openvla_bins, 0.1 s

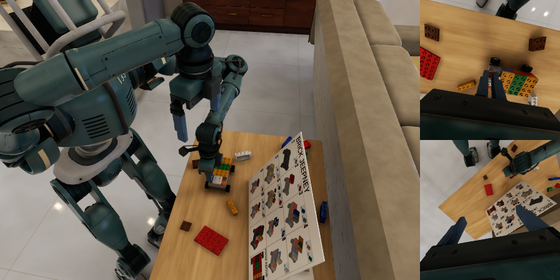R -23 -45 649, 3 71 70, 56 -59 58, 110. L 0 130 1070, 3 71 70, 23 -69 69, 8. Base. Camera 929, -3 -71 -70

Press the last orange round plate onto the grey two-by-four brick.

128 128 128 128 128 128 255 128 128 128 128 128 128 0 128 128 128
